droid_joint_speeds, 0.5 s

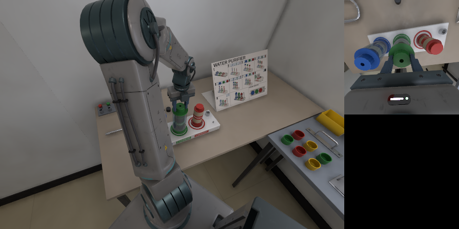R joints 17 20 -50 122 21 47 133, 260 -345 1065, 0 0 -100, -55 -84 0, 45. Torso joints 601. Base. Head -52 49. Camera -29 88 1609, 40 -52 -75, -79 -61 0

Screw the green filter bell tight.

[0.02, -0.01, 0.02, 0.00, -0.01, 0.00, -0.06, 0.44, 0.000, 0.000, 0.000, 0.000, 0.00, 0.00]
